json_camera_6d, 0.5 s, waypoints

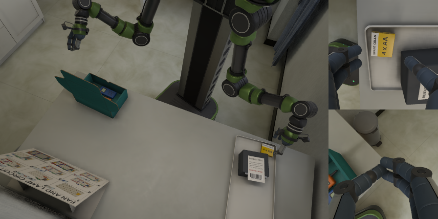R -483 -321 1216, -54 63 56, -48 -78 41, 0, tips 0 -4 144, 12 4 146, -12 4 146. L 535 167 1103, -4 49 87, -36 81 -47, 65, tips 0 42 145, 12 -40 146, -12 -41 147. Base. Camera 1904, 4 -49 -87
{"right": {"position": [-0.483, -0.321, 1.216], "rotation": [-0.693, 0.052, -0.719, -0.480, -0.778, 0.406], "gripper": 0.000, "thumb": [0.000, -0.004, 0.144], "index": [0.012, 0.004, 0.146], "middle": [-0.012, 0.004, 0.146]}, "left": {"position": [0.535, 0.167, 1.103], "rotation": [0.934, 0.329, -0.141, -0.356, 0.808, -0.471], "gripper": 0.065, "thumb": [0.000, 0.042, 0.145], "index": [0.012, -0.040, 0.146], "middle": [-0.012, -0.041, 0.147]}, "base": [0.000, 0.000, 0.000]}

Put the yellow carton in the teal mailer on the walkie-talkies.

{"right": {"position": [-0.483, -0.321, 1.216], "rotation": [-0.693, 0.052, -0.719, -0.480, -0.777, 0.407], "gripper": 0.000, "thumb": [0.000, -0.004, 0.144], "index": [0.012, 0.003, 0.145], "middle": [-0.012, 0.003, 0.145]}, "left": {"position": [0.528, 0.206, 1.167], "rotation": [0.937, 0.322, -0.137, -0.347, 0.811, -0.471], "gripper": 0.066, "thumb": [0.000, 0.042, 0.145], "index": [0.012, -0.041, 0.146], "middle": [-0.012, -0.041, 0.147]}, "base": [0.000, 0.000, 0.000]}
